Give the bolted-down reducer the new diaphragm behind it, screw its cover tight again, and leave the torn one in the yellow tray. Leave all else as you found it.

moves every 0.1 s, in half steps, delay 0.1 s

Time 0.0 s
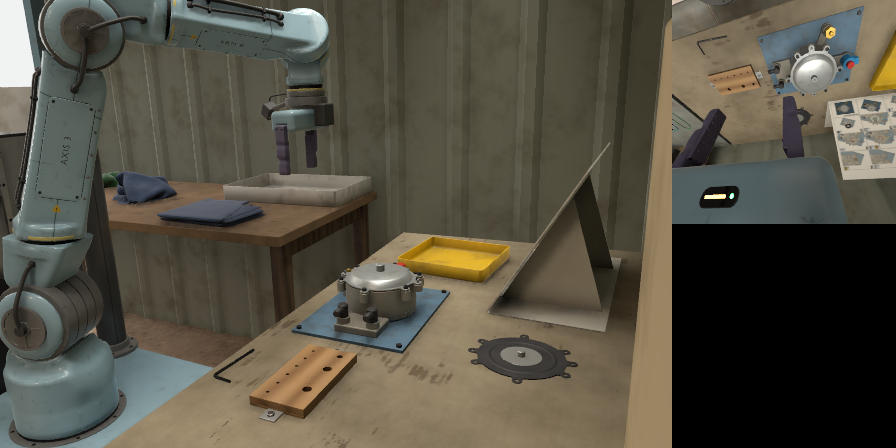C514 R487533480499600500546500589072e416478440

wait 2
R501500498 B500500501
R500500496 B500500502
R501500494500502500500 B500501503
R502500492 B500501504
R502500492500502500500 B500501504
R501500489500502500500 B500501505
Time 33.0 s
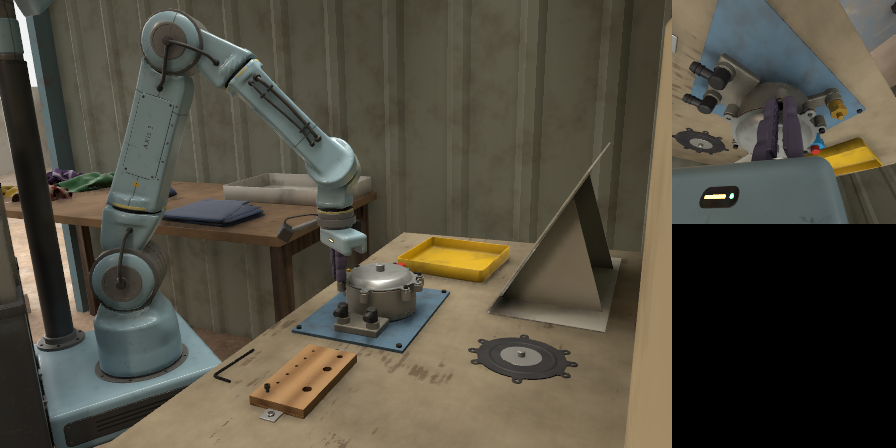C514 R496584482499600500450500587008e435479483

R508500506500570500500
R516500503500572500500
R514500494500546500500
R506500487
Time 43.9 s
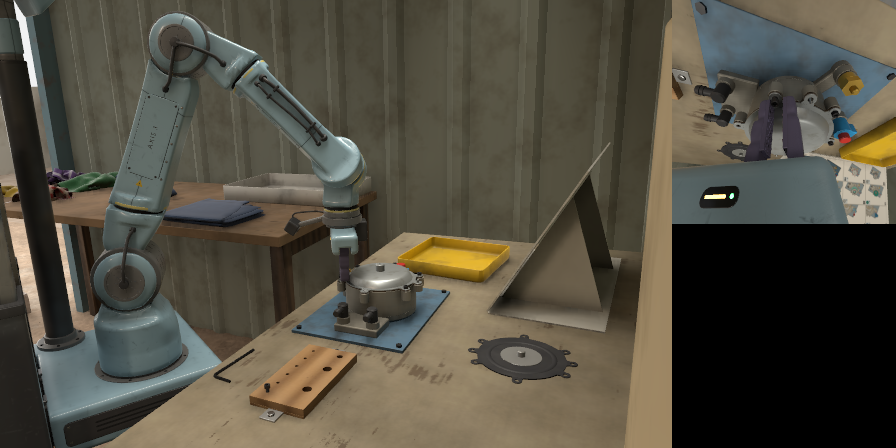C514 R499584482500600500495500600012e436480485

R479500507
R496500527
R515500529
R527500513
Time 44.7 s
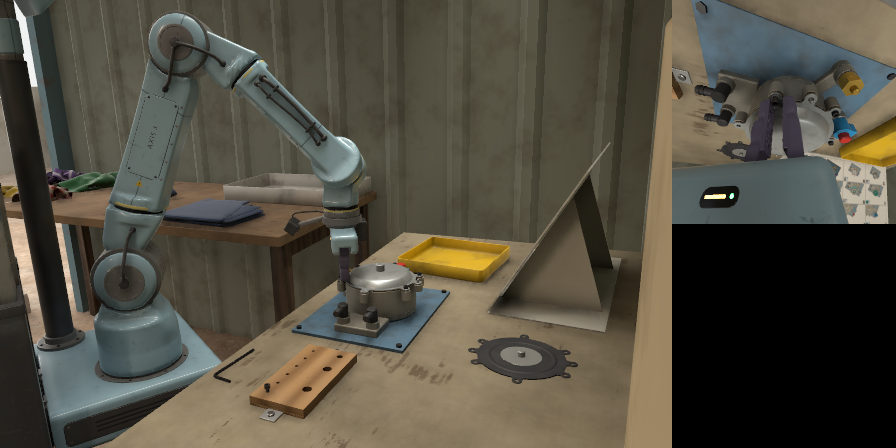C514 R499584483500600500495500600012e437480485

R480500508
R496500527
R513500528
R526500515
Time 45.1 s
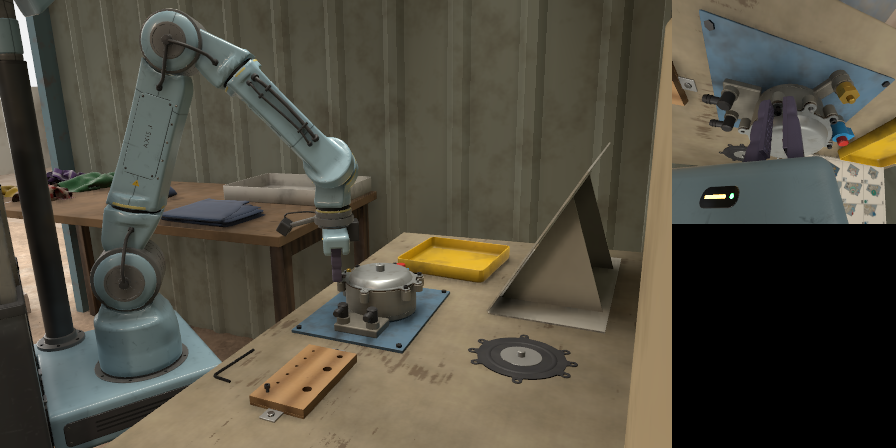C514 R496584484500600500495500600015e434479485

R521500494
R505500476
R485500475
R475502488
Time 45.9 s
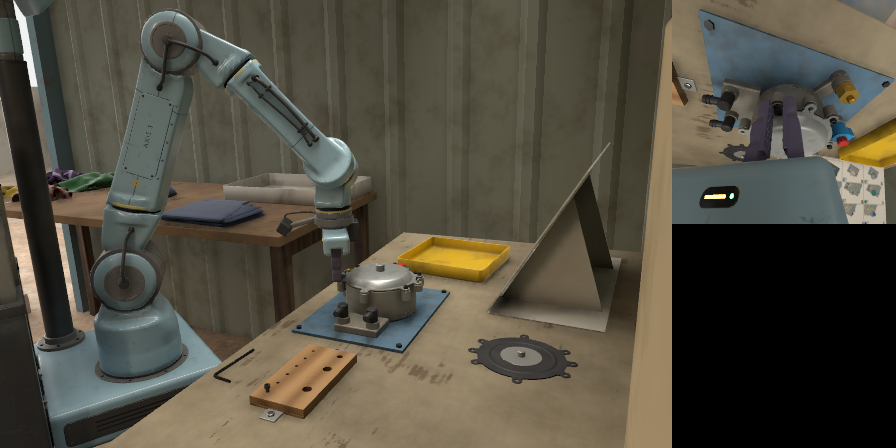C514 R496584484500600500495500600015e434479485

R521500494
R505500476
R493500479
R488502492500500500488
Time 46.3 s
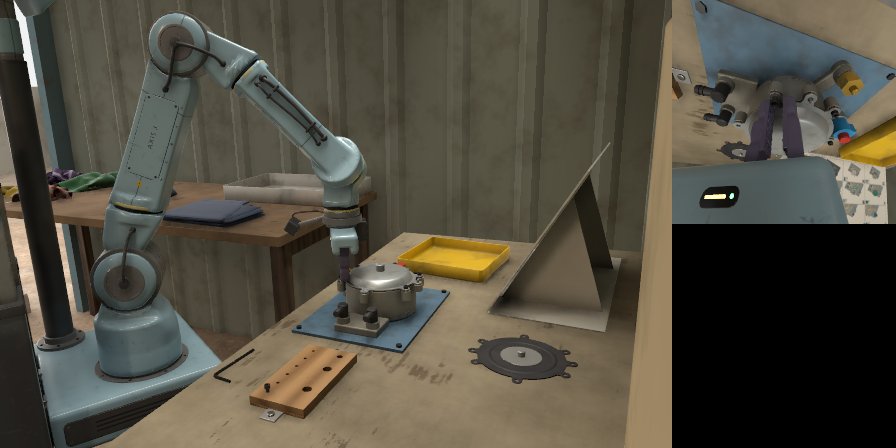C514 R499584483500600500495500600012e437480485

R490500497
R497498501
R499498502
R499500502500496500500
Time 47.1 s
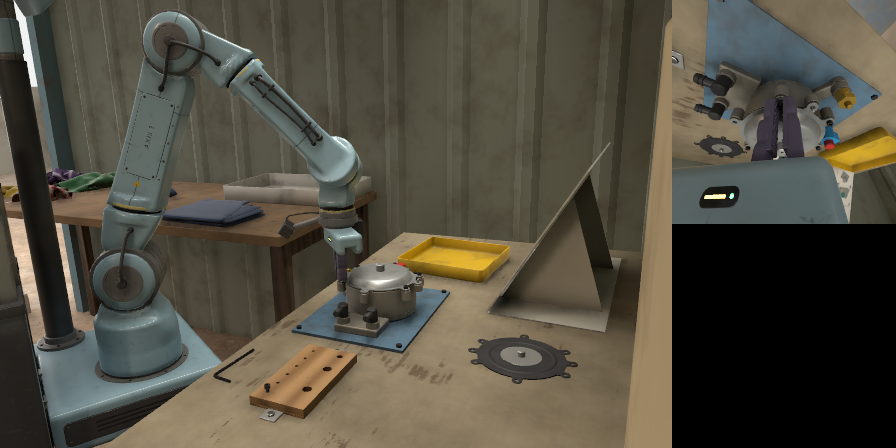C514 R497584482500600500466500594007e435479484

R499496502500496500500
R500498500
hold
hold
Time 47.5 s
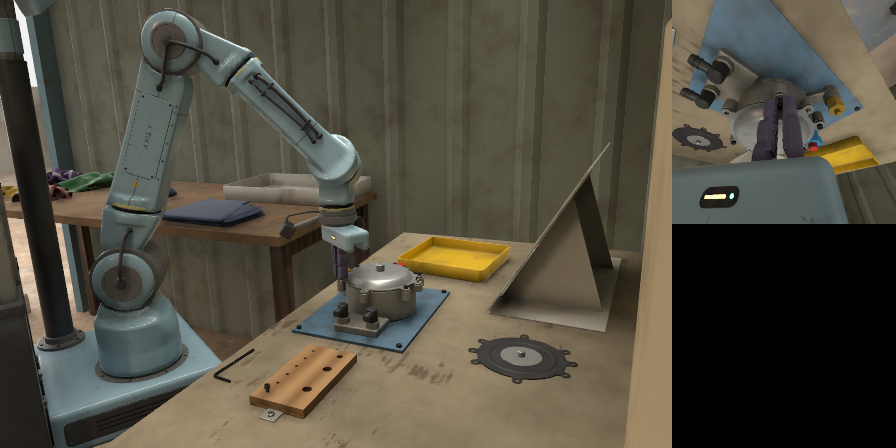C514 R497583482500600500455500589007e435479483

R498476495
R494456484502502501500
R482466447505506503500
R471492413509508504500
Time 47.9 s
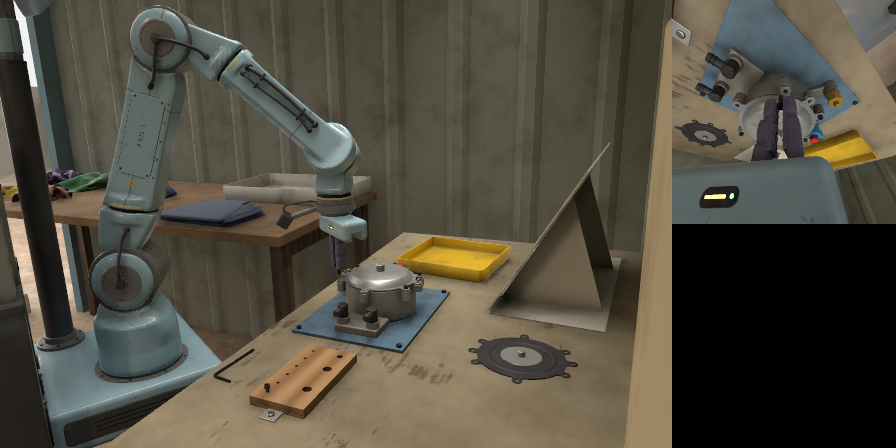C514 R496577479500600501456499590007e431478482

R464510391513512506500
R463522389513512506500
R464528387513512506500
R462528386511512505500
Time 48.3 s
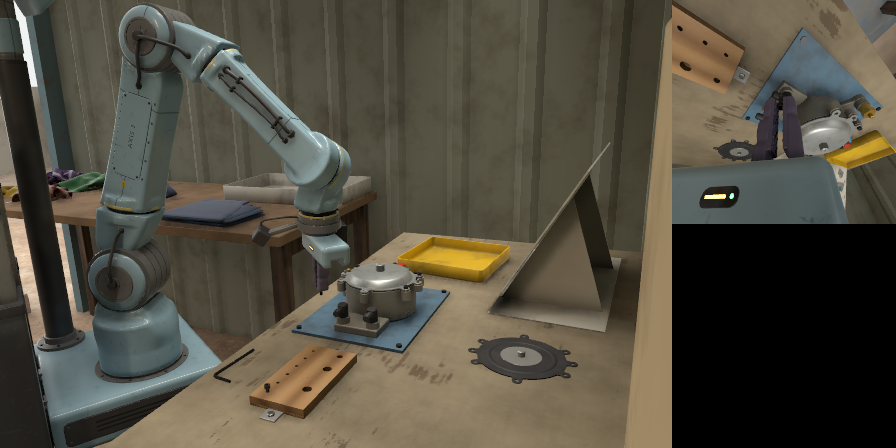C514 R488580456496599511464489593007e430478476

R462526386511512505500
R463526389512512503500
R464526391512512503500
R467528399512512503500
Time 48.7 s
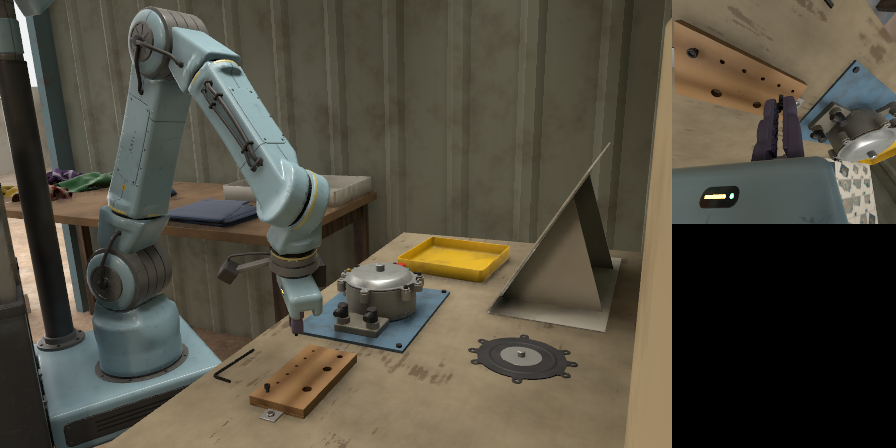C514 R479586428494597521475478594007e439483461

R477534433
R489538468502502501500
R497524492
R501508498
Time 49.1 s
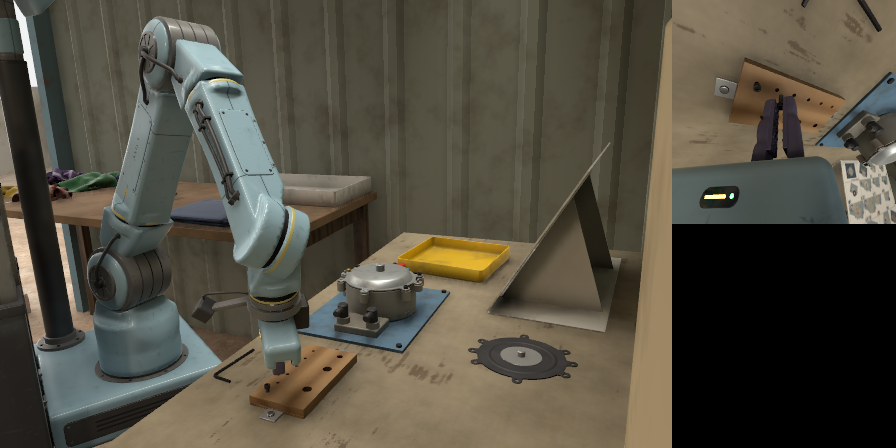C514 R475593419494597525478474594007e444487453

R499500502500500500500
hold
hold
R499504502
R499508502500502500500
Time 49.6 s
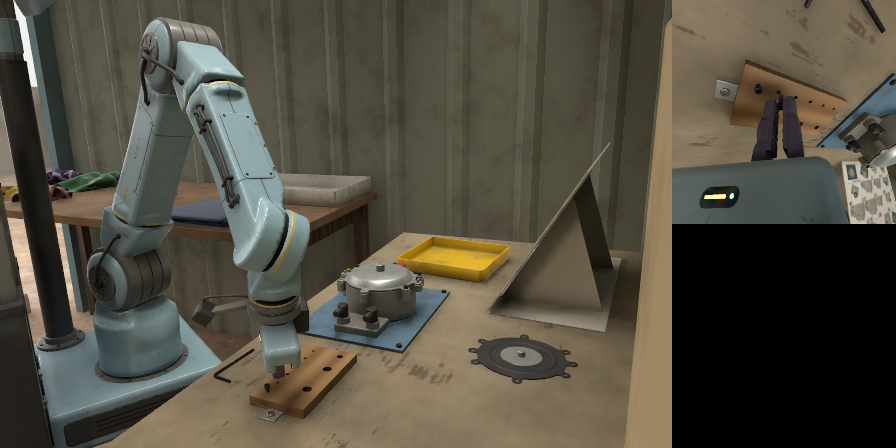C514 R475593419494597525478474594007e444487453

R499506502
R500504500
R501504498
R502504496498500499500
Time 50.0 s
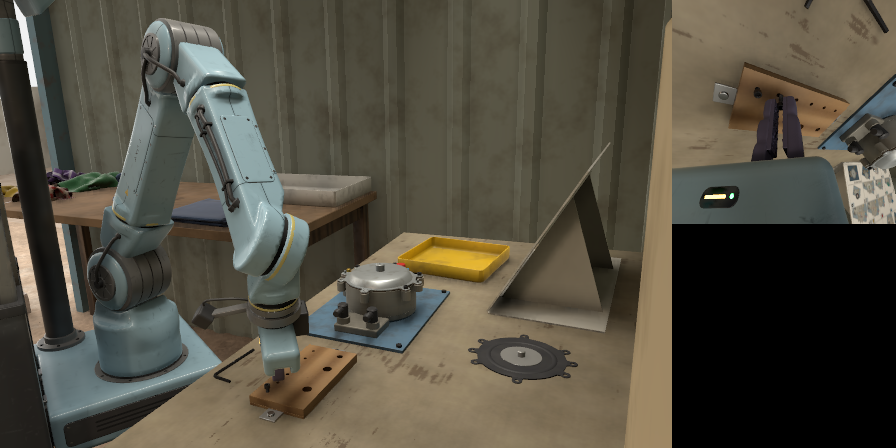C514 R475595419494597525479474594007e445487453

R501502498488500497500
R499504502476500495500
R498504504470498494500
R498504504472500493500
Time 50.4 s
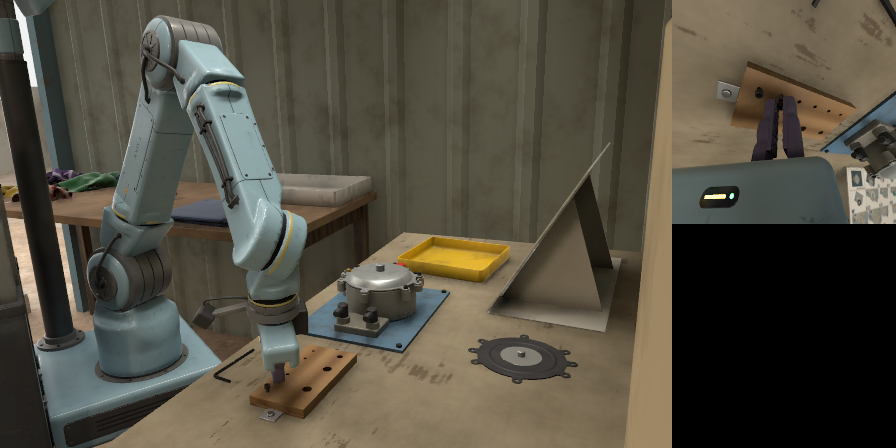C514 R475596419497599513478486597007e444486456

R500506504478500494500
R501508503488500497500
R501508503
hold
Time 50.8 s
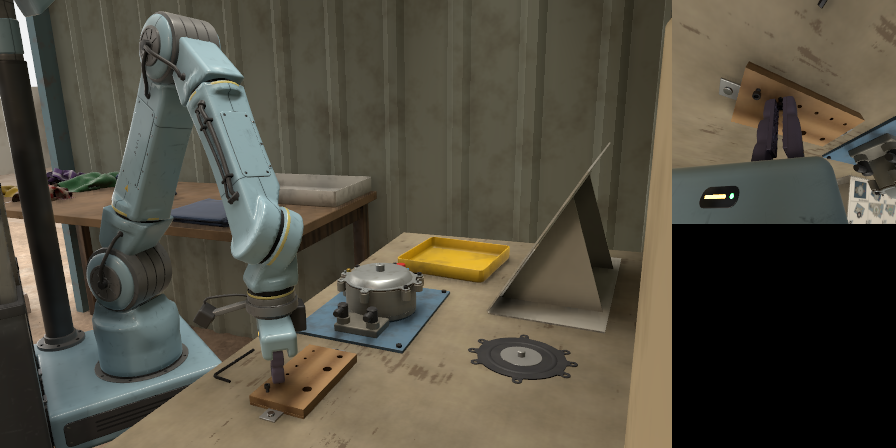C514 R475597420500600500478500598007e442484461

R500502500
hold
hold
R499500502500500500510
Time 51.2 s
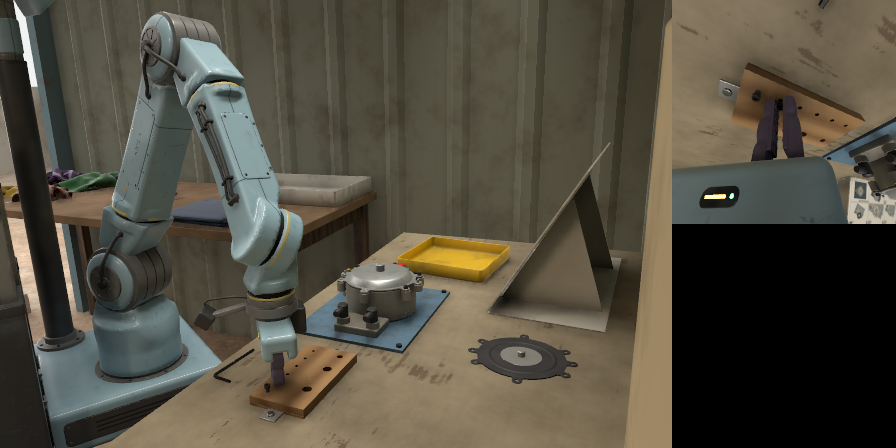C514 R475597420500600500478500598007e442484461

R499500502500500500507
hold
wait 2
R501500503
R503490508500502500500
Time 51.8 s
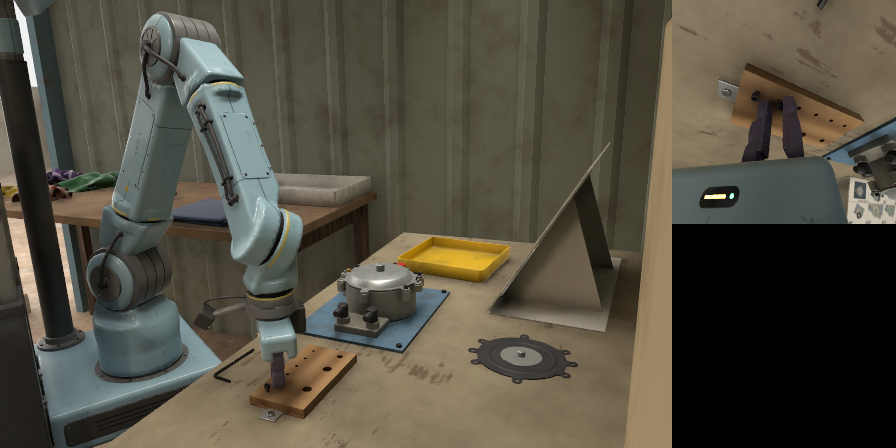C514 R475597420500600500478500598014e442484461

R506470516500510500500
R514458536500524500500
R527464569500544500500
R538472592500558500500
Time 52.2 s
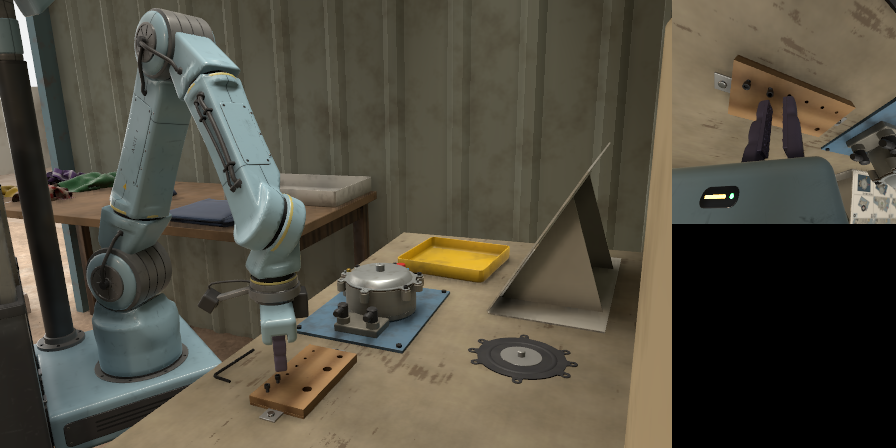C514 R476592424500600500487500599014e439482466

R539476597500564500500
R539476597500566500500
R539476597500564500500
R541474598502564501500
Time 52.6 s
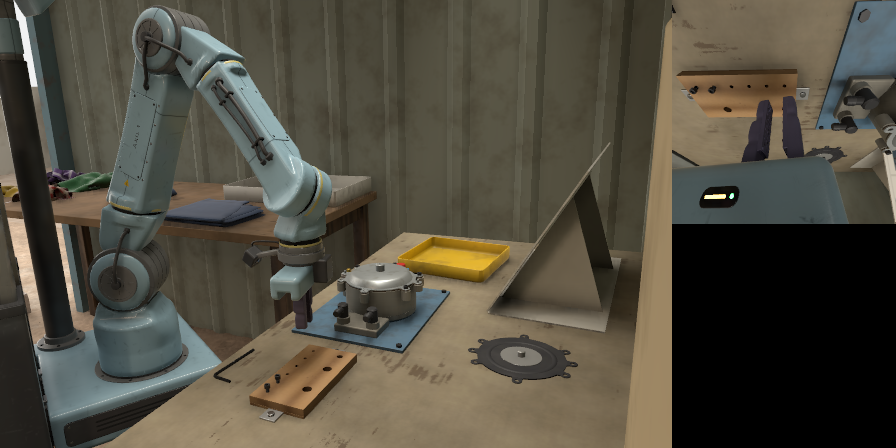C514 R485586444500600500533500594014e435479477

R539474597502566501500
R539474597500568500500
R543476603500568500500
R543484608501570498500
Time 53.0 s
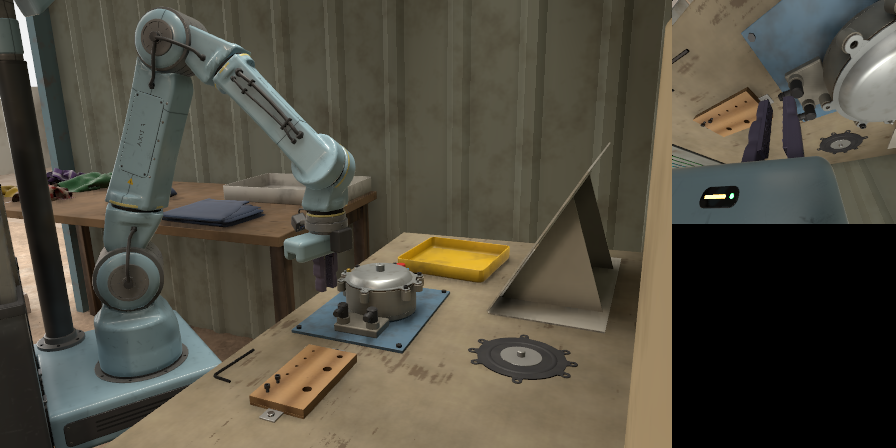C514 R494580466500600500574500567014e433479486

R543490608503572499500
R543494608502572501500
R538506594500562500500e526518548
R525522563500542500500
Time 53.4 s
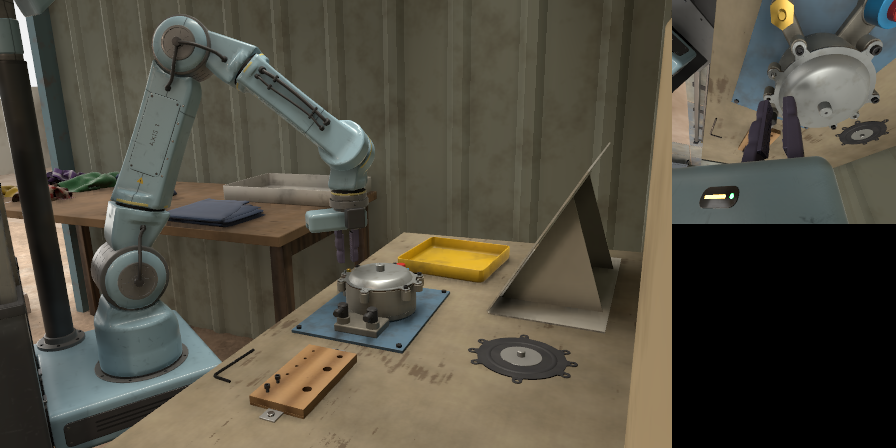C514 R504577489499600500598501520014e436481497

R512526526503522499500
R505516507
R502504501
R500502500500500500500
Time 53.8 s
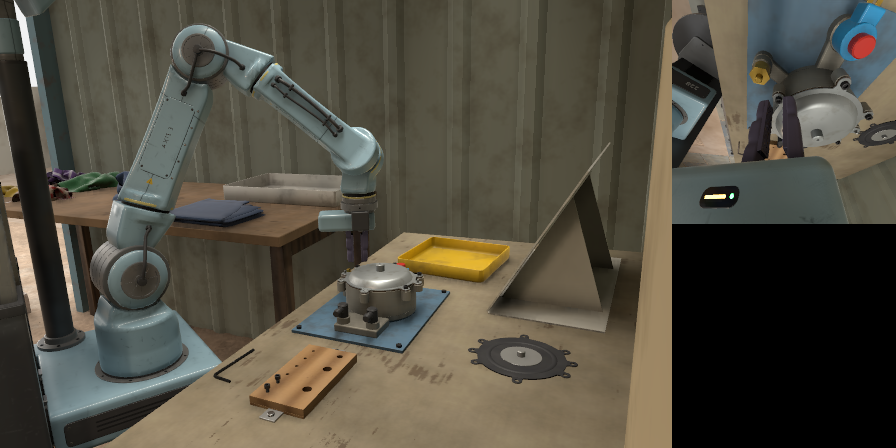C514 R507582498500600500600500499014e440484502

hold
hold
R498510499
R496518500500500500486
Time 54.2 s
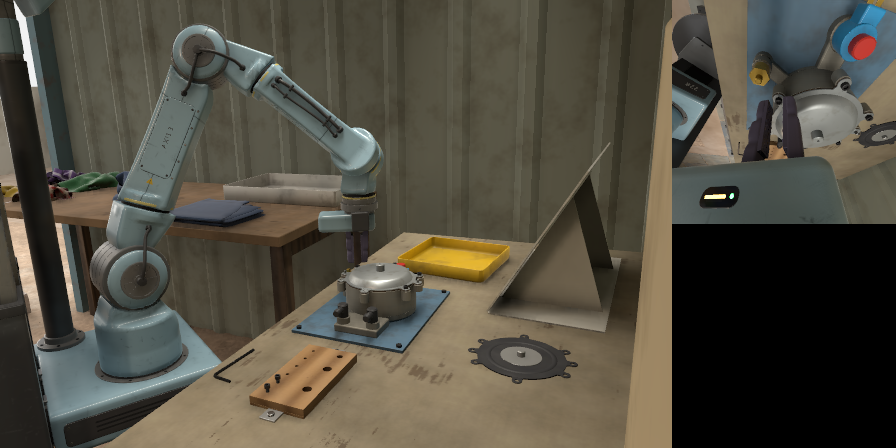C514 R507582498500600500600500499014e441484502

hold
R498504499
hold
hold
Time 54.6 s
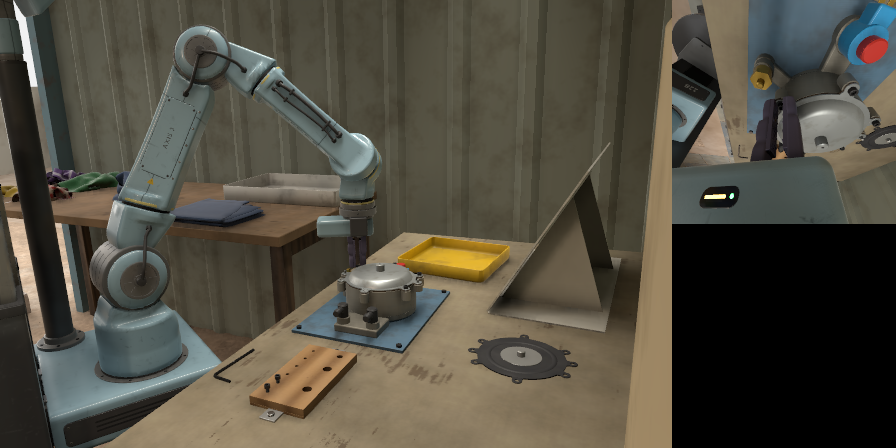C514 R506584498500600500600500499007e441484503

hold
R503500499498492499500
R500500500498456499500
R499500502501418498500
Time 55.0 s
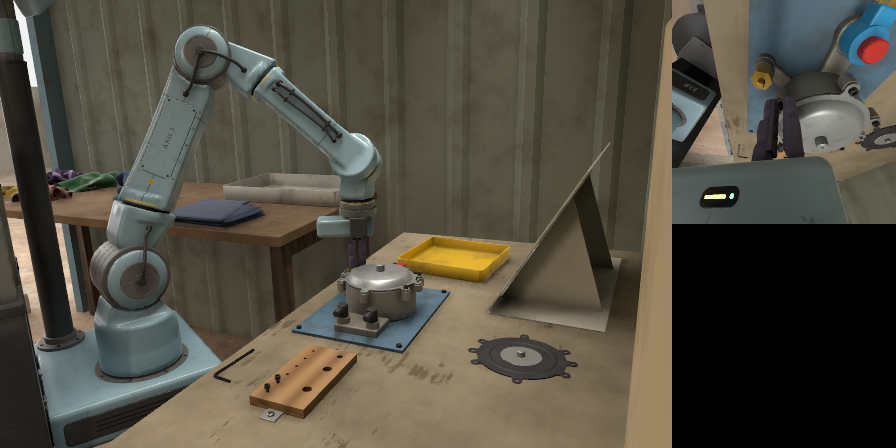C514 R506584498499600500600501501007e441484503

R497500501500400500500
R497500501500398500500
R497500501500398500500
R497500501500410500510
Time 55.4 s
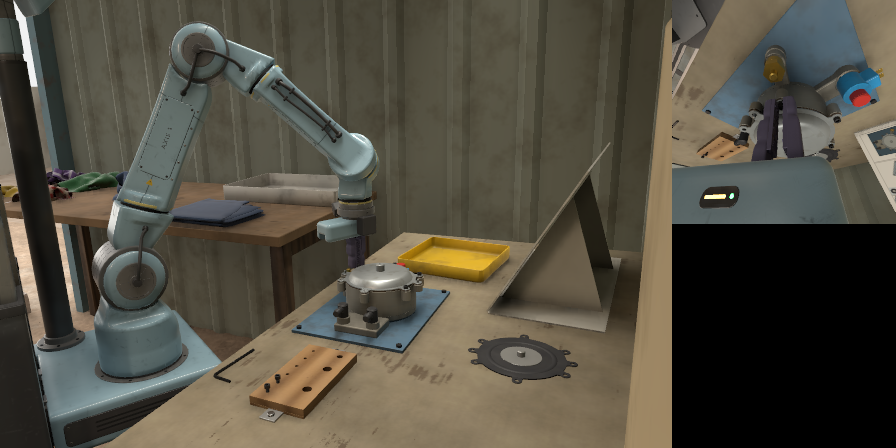C514 R505584499500600500577500564006e441483498

R502500501500472500505
R504500500500540500500
R509500495500570500500
R512500490500572500500
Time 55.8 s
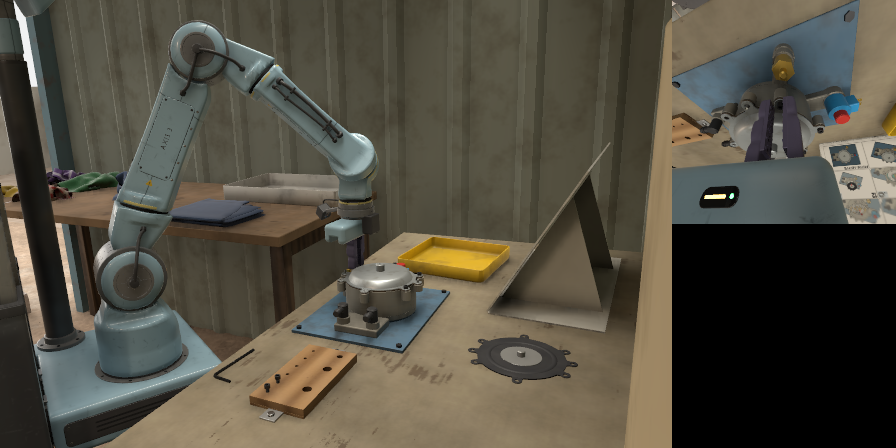C514 R506584499499600500561500579012e441483496

R503500486500546500500
R491500487
R484500501
R480500515
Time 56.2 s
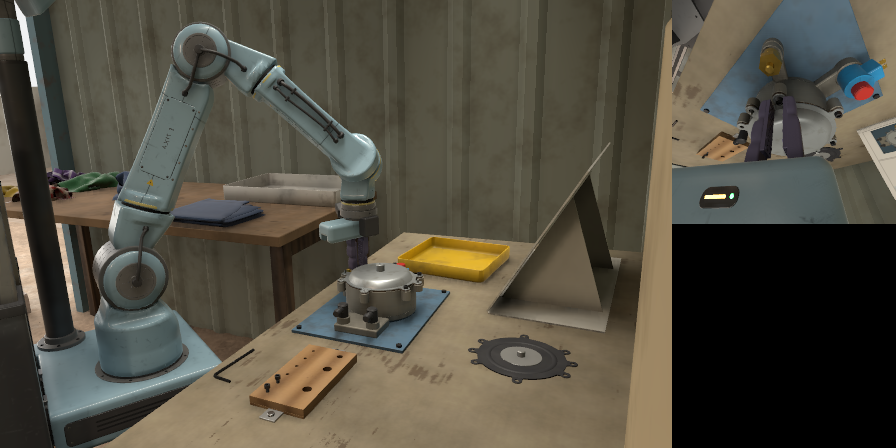C514 R507584497500600501584500554012e442484498

R495500524499500502500
R519500520
R530500501
R524500483
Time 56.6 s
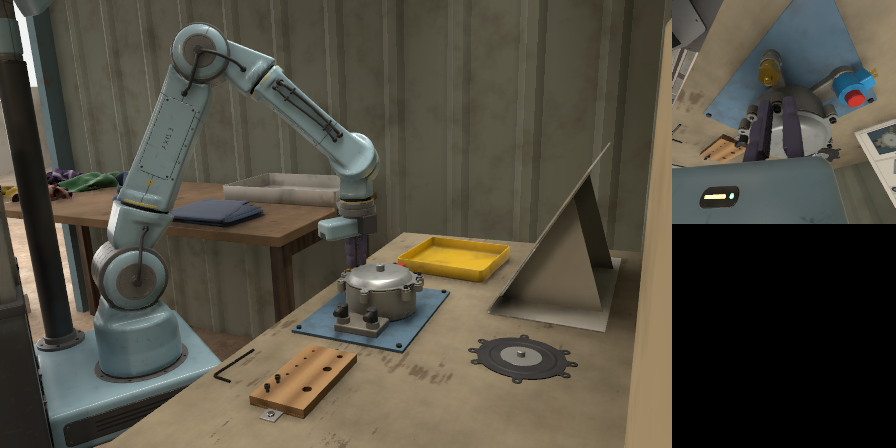C514 R508584500499600500585501553017e443485500

R504500478
R484500483
R473500500
R479500516
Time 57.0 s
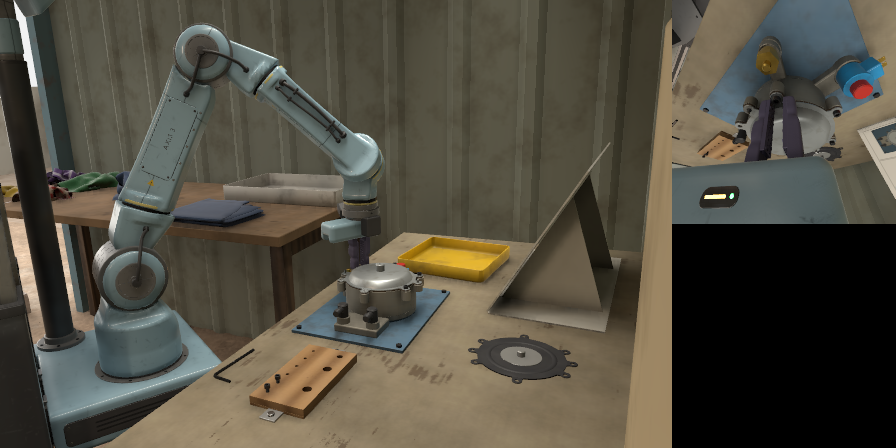C514 R507584497500600500584500554012e442484498

R495500524
R519500520
R530500501
R524498483
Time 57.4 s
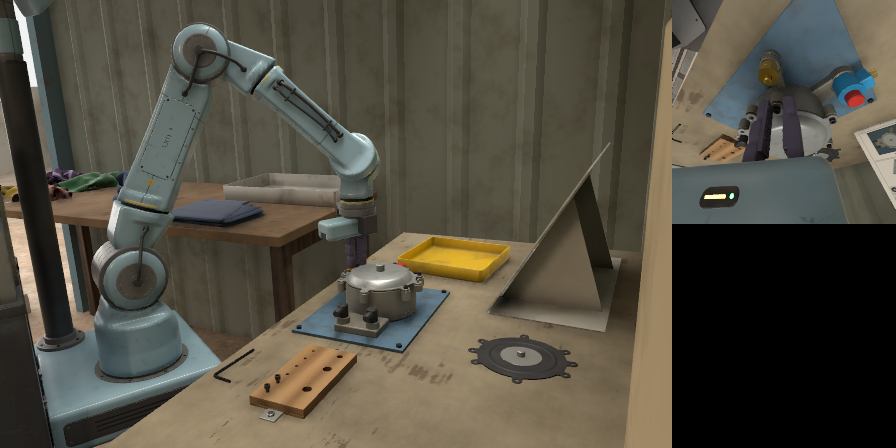C514 R508584500499600500585501553018e443485500

R504498478
R484500483
R473500500
R479500516
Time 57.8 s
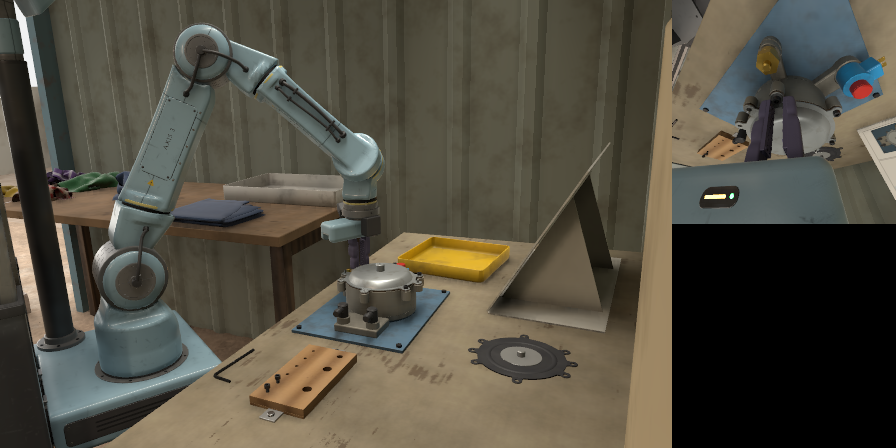C514 R507584497500600500584500554012e442484498

R495500524
R519500520
R530500501
R524498483
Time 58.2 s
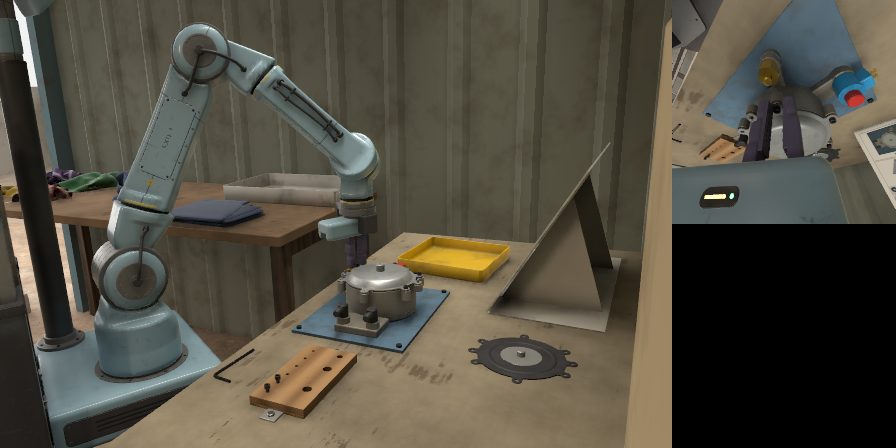C514 R507584500500600500584500554016e442484499

R505498476
R484500483
R473500500
R479500516
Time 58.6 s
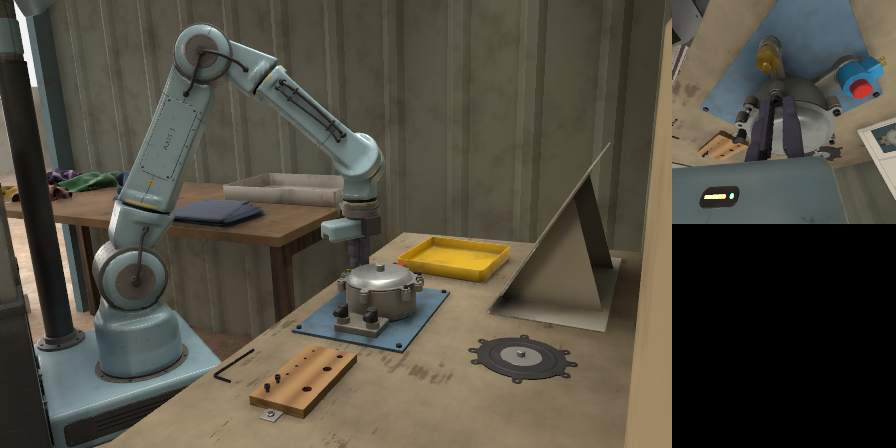C514 R507584497500600500584500554012e442484498

R495500524
R519500520
R530500501
R525498485
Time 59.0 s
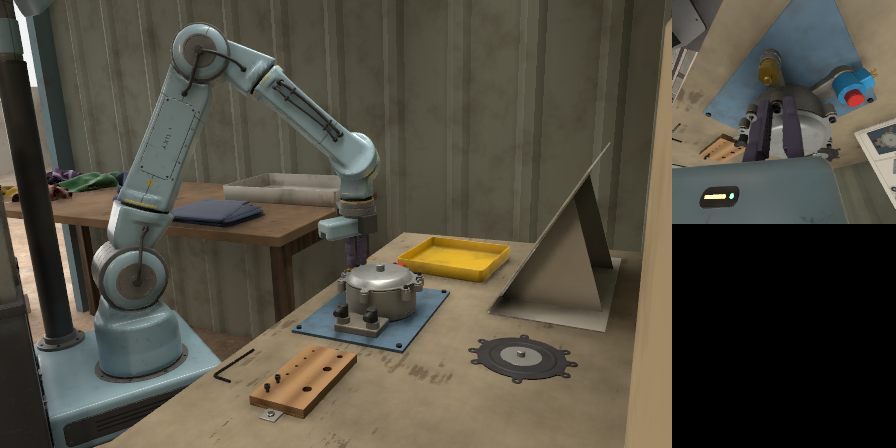C514 R507584500500600500584500554016e442484499

R511498483
R495498491
R492500498
R496500500
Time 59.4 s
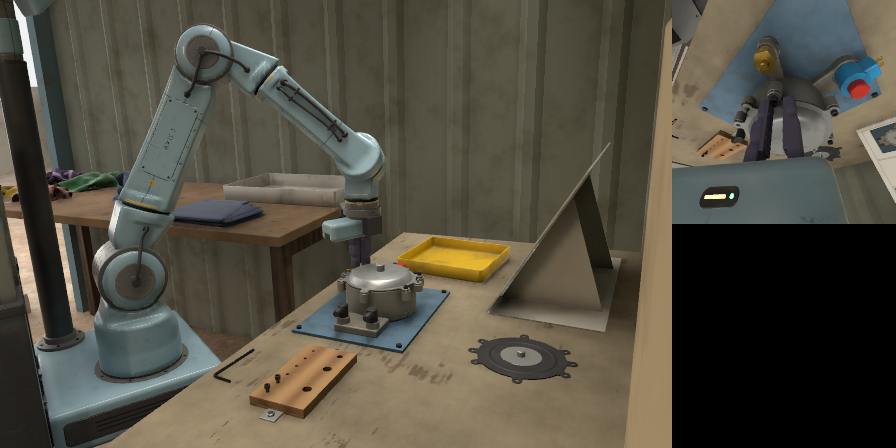C514 R508584497499600500584501554012e443484498

hold
hold
R494500495
R486500491
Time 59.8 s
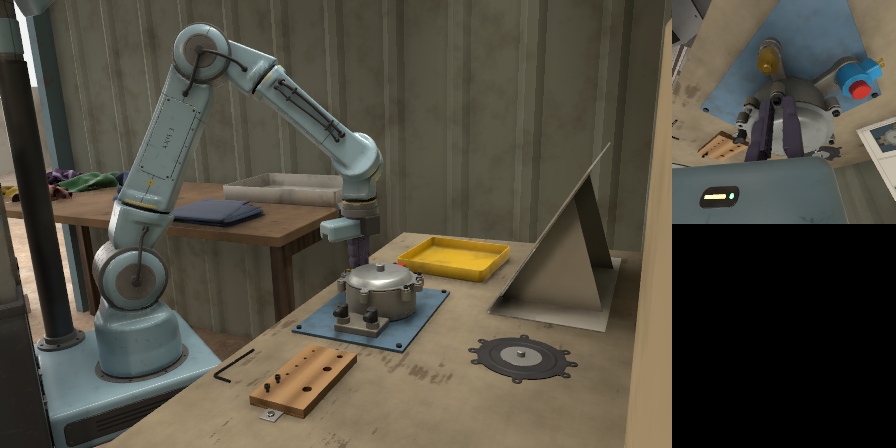C514 R507584497500600500584500554012e442484498

R483500503
R480500515
R496500522
R519500520
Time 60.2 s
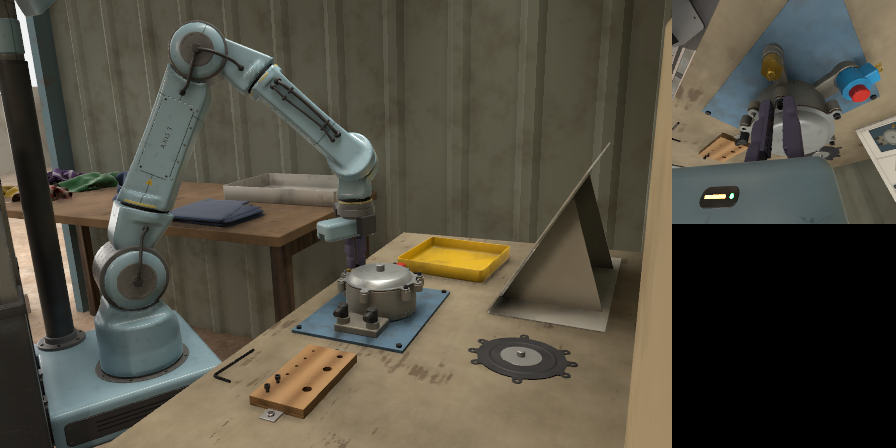C514 R506584499501600500584499554012e440483498

R530500501
R523500485
R504500478
R484500483
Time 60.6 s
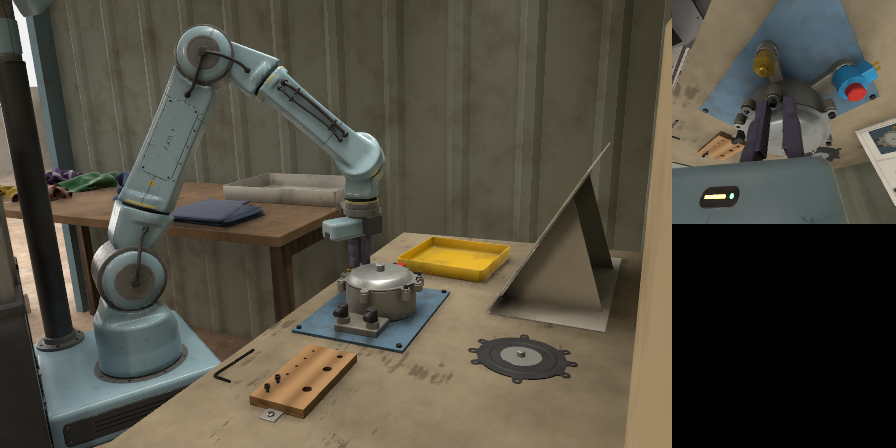C514 R508584497499600500584501554012e443484498

R473500500
R478500518
R495500524
R519500520
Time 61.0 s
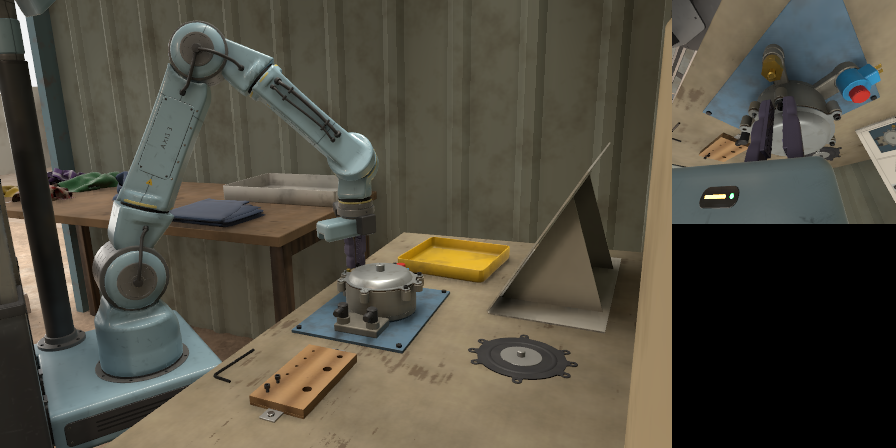C514 R506584500501600500584499554012e441483499

R533500501
R526500484
R504500478
R481500484
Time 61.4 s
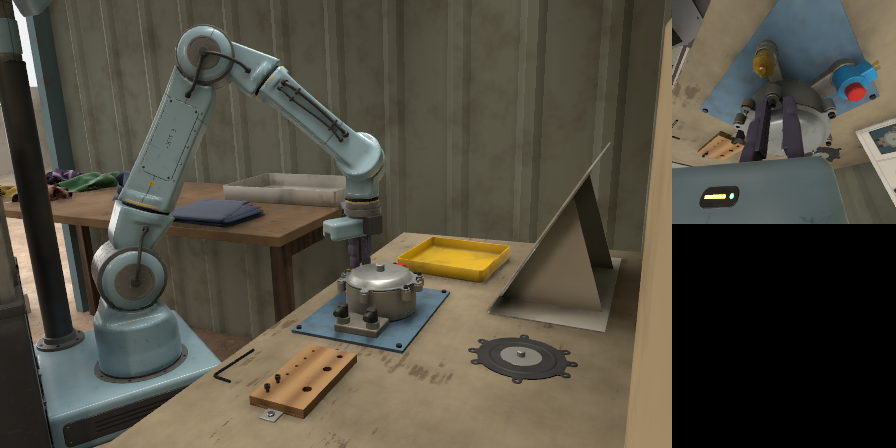C514 R508584497499600500584501554012e443484498

R472500502
R479500516
R495500524
R519500520
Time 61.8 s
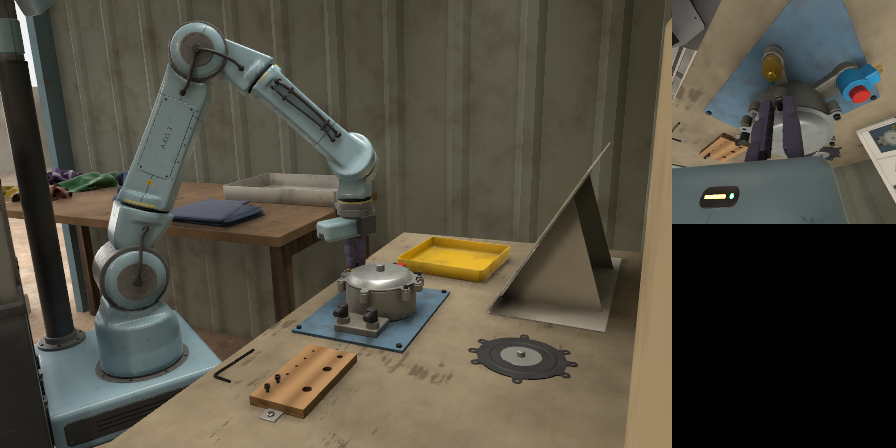C514 R506584500501600500584499554012e441483499

R532500502
R526500484
R505500476
R482500482
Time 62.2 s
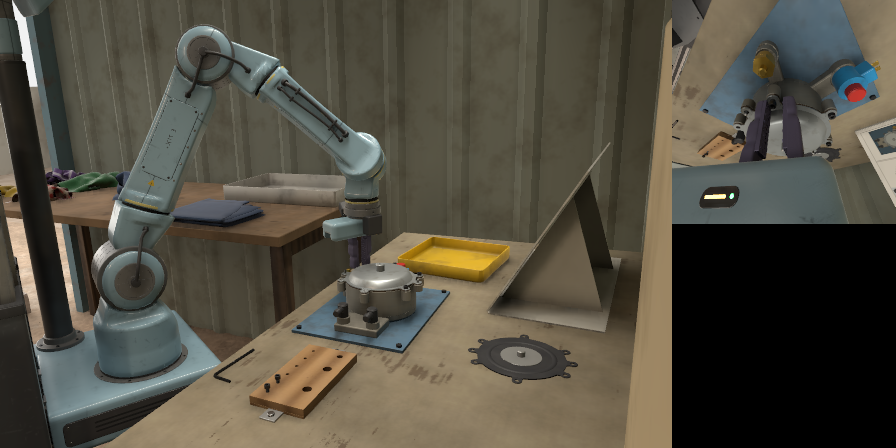C514 R508584498499600500584501553014e444485499

R473498500
R479498516
R495500524
R522500519
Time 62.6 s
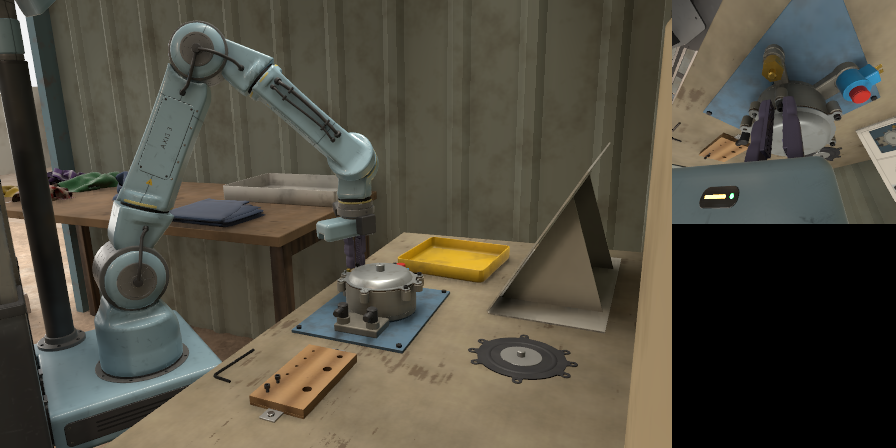C514 R505584499501600500584499554012e440483498

R533500501
R523500485
R502500479
R482500482
